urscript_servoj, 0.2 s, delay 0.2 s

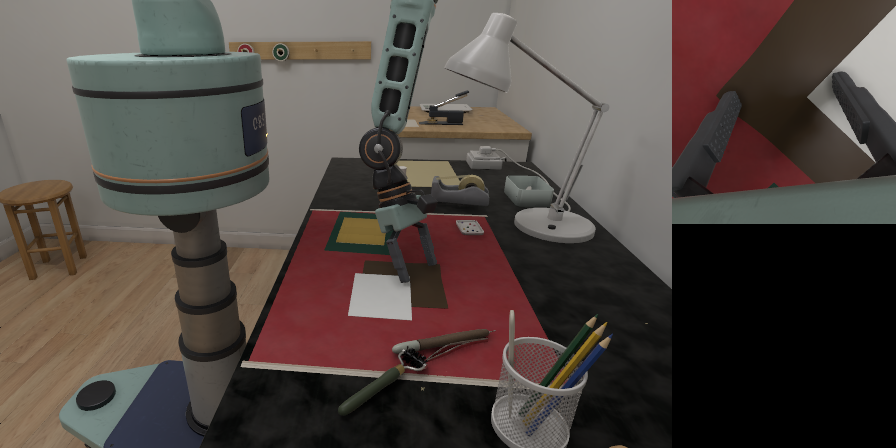R joints -5 80 -13 112 9 -30 -146, 483 -118 15, 33 -27 -90, -62 -79 1, 78. Torso joints 349. Camera 412 -828 418, -11 91 -41, 99 11 -1
servoj([-0.0879, 1.3890, -0.2238, 1.9488, 0.1554, -0.5225, -2.5435])
rq_move(6)
set_torso([0.349])

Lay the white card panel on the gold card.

servoj([-0.0092, 1.3624, -0.2380, 1.9756, 0.0663, -0.5315, -2.5433])
rq_move(74)
